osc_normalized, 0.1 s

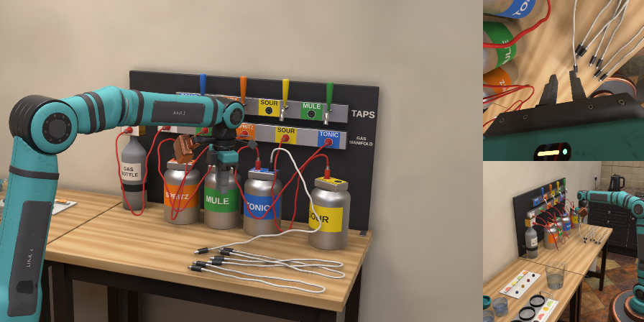R 562 -460 966, 6 4 -100, -89 -45 -7, 24. Camera -1212 -557 1493, 97 2 -24, 3 -100 3

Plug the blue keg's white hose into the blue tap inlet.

[-0.039, 0.033, -0.045, 0.087, 0.054, -0.019, 0.57]
